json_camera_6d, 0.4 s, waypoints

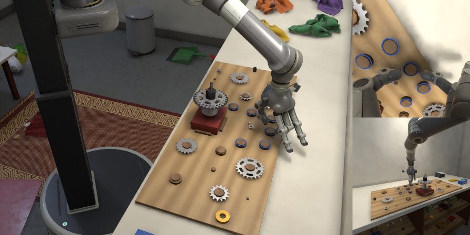R 339 36 1344, 1 77 64, 52 54 -66, 40, tips 0 -33 158, 30 124 158, 0 31 160, -30 119 162. Base. Camera 924, -1 -77 -64
{"arm": {"position": [0.339, 0.036, 1.344], "rotation": [0.852, -0.338, 0.400, 0.523, 0.539, -0.660], "gripper": 0.040, "thumb": [0.000, -0.033, 0.158], "index": [0.030, 0.124, 0.158], "middle": [0.000, 0.031, 0.160], "ring": [-0.030, 0.119, 0.162]}, "base": [0.000, 0.000, 0.000]}

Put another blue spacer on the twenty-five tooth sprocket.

{"arm": {"position": [0.338, 0.049, 1.354], "rotation": [0.852, -0.338, 0.399, 0.523, 0.539, -0.661], "gripper": 0.040, "thumb": [0.000, -0.033, 0.157], "index": [0.030, 0.124, 0.158], "middle": [0.000, 0.031, 0.160], "ring": [-0.030, 0.124, 0.156]}, "base": [0.000, 0.000, 0.000]}
